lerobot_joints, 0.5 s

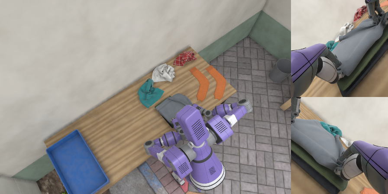R joints 31 88 -58 135 -30 -43 101, 377 -274 52, 35 2 -94, 92 19 34, 0, tips 19 44 122, 22 61 127, 3 59 125, -13 53 122. L joints 74 17 -100 124 -13 -98 80, 371 -68 53, 34 1 -94, -89 32 -32, 0, tips 19 -43 122, 21 -60 127, 4 -56 125, -12 -50 122. Torso joints 425. Base. Camera -62 449 1983, 37 -21 -90, -58 -82 -5
{"right_j1.pos": 31.1, "right_j2.pos": 87.8, "right_j3.pos": -58.1, "right_j4.pos": 135.1, "right_j5.pos": -30.3, "right_j6.pos": -42.7, "right_j7.pos": 100.9, "right_grip.pos": 0, "right_thumb_x.pos": 19.1, "right_thumb_y.pos": 44.5, "right_thumb_z.pos": 122.1, "right_index_x.pos": 22.3, "right_index_y.pos": 61.0, "right_index_z.pos": 126.5, "right_middle_x.pos": 3.2, "right_middle_y.pos": 58.6, "right_middle_z.pos": 125.4, "right_ring_x.pos": -13.1, "right_ring_y.pos": 52.9, "right_ring_z.pos": 121.8, "left_j1.pos": 73.6, "left_j2.pos": 17.3, "left_j3.pos": -99.7, "left_j4.pos": 124.3, "left_j5.pos": -12.9, "left_j6.pos": -97.6, "left_j7.pos": 80.3, "left_grip.pos": 0, "left_thumb_x.pos": 19.4, "left_thumb_y.pos": -43.1, "left_thumb_z.pos": 122.5, "left_index_x.pos": 21.1, "left_index_y.pos": -60.4, "left_index_z.pos": 126.8, "left_middle_x.pos": 4.0, "left_middle_y.pos": -55.6, "left_middle_z.pos": 124.8, "left_ring_x.pos": -12.3, "left_ring_y.pos": -49.5, "left_ring_z.pos": 121.8, "t1.pos": 425.4, "forward.pos": 0.0, "left.pos": 0.0, "turn_left.pos": 0.0}

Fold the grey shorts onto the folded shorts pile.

{"right_j1.pos": 31.5, "right_j2.pos": 89.7, "right_j3.pos": -57.5, "right_j4.pos": 137.1, "right_j5.pos": -28.4, "right_j6.pos": -43.0, "right_j7.pos": 100.6, "right_grip.pos": 0, "right_thumb_x.pos": 19.1, "right_thumb_y.pos": 67.7, "right_thumb_z.pos": 110.1, "right_index_x.pos": 20.3, "right_index_y.pos": 39.0, "right_index_z.pos": 117.5, "right_middle_x.pos": 4.2, "right_middle_y.pos": 48.6, "right_middle_z.pos": 121.4, "right_ring_x.pos": -12.1, "right_ring_y.pos": 52.9, "right_ring_z.pos": 121.8, "left_j1.pos": 74.2, "left_j2.pos": 17.2, "left_j3.pos": -98.6, "left_j4.pos": 125.8, "left_j5.pos": -11.9, "left_j6.pos": -98.8, "left_j7.pos": 79.2, "left_grip.pos": 0, "left_thumb_x.pos": 19.3, "left_thumb_y.pos": -67.2, "left_thumb_z.pos": 110.4, "left_index_x.pos": 20.2, "left_index_y.pos": -37.4, "left_index_z.pos": 117.8, "left_middle_x.pos": 5.0, "left_middle_y.pos": -46.6, "left_middle_z.pos": 120.8, "left_ring_x.pos": -12.3, "left_ring_y.pos": -51.5, "left_ring_z.pos": 121.8, "t1.pos": 425.1, "forward.pos": 0.1, "left.pos": 0.1, "turn_left.pos": 0.0}
